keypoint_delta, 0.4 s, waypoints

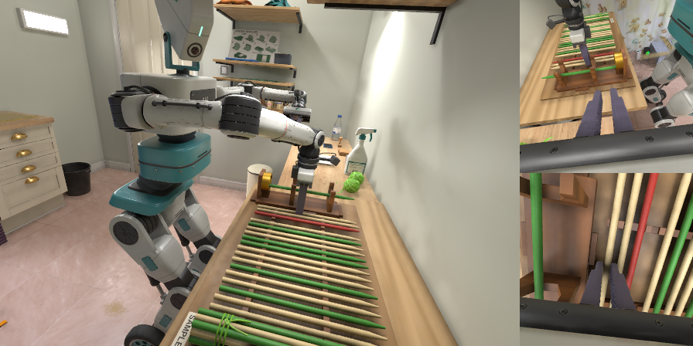R 172 429 737, 0 100 0, -21 0 -98, 14. L 166 250 1081, -18 58 -80, -97 0 22, 16. Base. Camera 467, 3 38 93, 100 -8 0

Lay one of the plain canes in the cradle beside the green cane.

R500501499500500495502500505 L500500500 B500500500
